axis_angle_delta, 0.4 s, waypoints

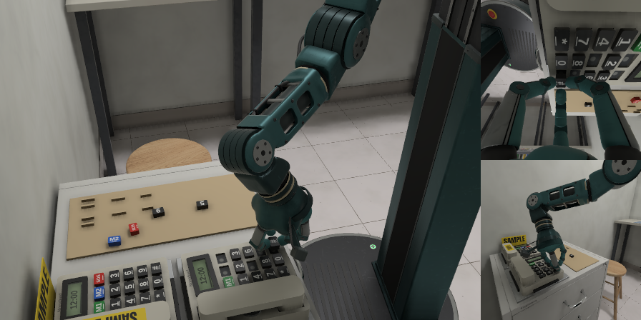R 320 278 64, 6 -33 -94, 94 -29 16, 14, tips 0 -17 152, 15 9 152, -10 6 150. Base. Camera 411 914 696, -4 -81 -58, -100 5 0

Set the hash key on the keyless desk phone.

position: 0.1 0.1 -0.5; gripper: 0.0; thumb: 0.0 0.3 -0.1; index: -0.4 -0.3 -0.1; middle: 0.0 0.0 0.0
base: 0.0 0.0 0.0
